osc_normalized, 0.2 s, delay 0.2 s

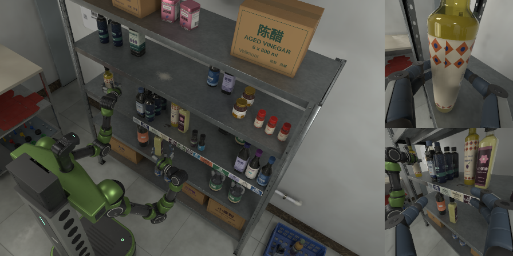R 507 -212 1022, 72 69 -7, 69 -72 0, 82, tips 0 -50 145, 12 49 147, -12 49 147. L 689 369 1085, 49 84 -21, 86 -50 0, 52, tips 0 33 144, 12 -36 146, -12 -35 146. Base. Camera -370 -883 2442, 59 32 -74, 56 -83 8

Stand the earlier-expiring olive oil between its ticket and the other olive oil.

[0.004, 0.091, 0.194, 0.016, -0.016, 0.222, -0.30, 0.000, 0.000, 0.000, 0.000, 0.000, 0.000, 0.000, 0.000, 0.000, -0.153, -0.259, 0.004, 0.000, 0.000, 0.000, 0.42, 0.000, 0.000, 0.000, 0.000, 0.000, 0.000, 0.000, 0.000, 0.000, 0.000, 0.000, 0.000]
